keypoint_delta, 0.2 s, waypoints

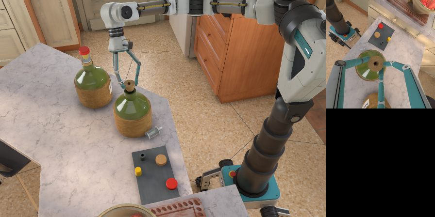R -161 854 858, 12 88 -46, -97 0 -25, 33, tips 0 -43 200, 8 8 201, -11 9 202. Base. Camera 1137, 0 76 65, 100 0 0

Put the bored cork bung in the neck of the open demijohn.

R499513496484504501513503509t500534493i481481490m517474489 B500500500
